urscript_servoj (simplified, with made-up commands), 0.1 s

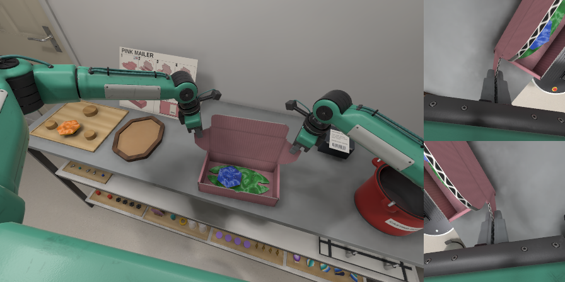R joints 61 39 -67 98 71 -87 -15, 612 -167 980, 7 16 -98, 93 -36 1, 2. L joints 89 40 -105 98 88 -65 -13, 614 166 982, 8 -16 -98, -94 -33 -2, 2. Torso joints 736. Base. Head 12 49. Camera 133 16 1523, 64 14 -76, 21 -98 0
right: servoj([1.0724, 0.6749, -1.1632, 1.7133, 1.2352, -1.5217, -0.2636])
right: rq_move(250)
left: servoj([1.5553, 0.7014, -1.8258, 1.7098, 1.5393, -1.1265, -0.2229])
left: rq_move(251)
set_torso([0.736])
set_base([0.000, 0.000, 0.0000])
set_head([0.2105, 0.8550])

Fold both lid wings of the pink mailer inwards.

right: servoj([1.0431, 0.6850, -1.1518, 1.7837, 1.1594, -1.5171, -0.0072])
right: rq_move(255)
left: servoj([1.5536, 0.7169, -1.8308, 1.7768, 1.4527, -1.1060, 0.0636])
left: rq_move(254)
set_base([0.000, 0.000, 0.0001])
